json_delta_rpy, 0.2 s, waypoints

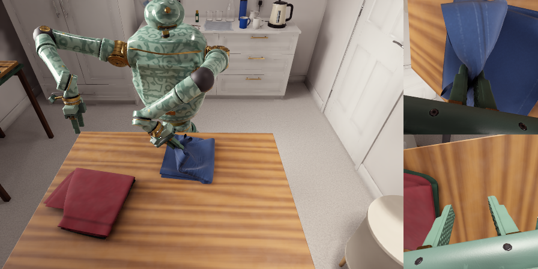R 426 -347 154, 14 0 -99, -97 -20 -14, 51. L 448 102 91, -2 68 -73, 2 -73 -68, 10. Base. Camera 1266 279 866, -76 -7 -64, -10 100 0

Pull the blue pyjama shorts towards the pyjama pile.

{"right": {"position": {"x": 0.1, "y": 0.0, "z": -0.1}}, "left": {"position": {"x": -0.6, "y": -9.6, "z": -7.7}, "rotation": {"roll": 1.5, "pitch": 0.2, "yaw": 0.0}, "grip": 0.05}, "base": {"forward": 0.0, "left": -0.1, "turn_left": 0.0}}
